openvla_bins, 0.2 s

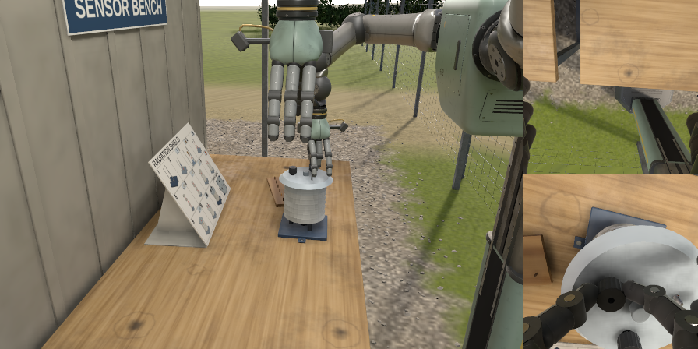R 164 -33 1287, 0 94 33, 16 33 -93, 18, tips 0 -19 144, 23 78 145, 0 17 146, -23 78 145. L 51 -90 658, 0 93 38, 16 -38 91, 126, tips 0 76 145, 23 -74 147, 0 -74 147, -23 -74 147. Base. Camera 660, 0 -93 -38

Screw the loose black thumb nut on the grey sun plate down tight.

128 123 126 128 128 128 37 128 128 128 128 128 128 128 129 127 128 128 128 128 128 128 128 128 128 255 128 128 128 128 128 128 128 128 128 128 128 128 128 128 128
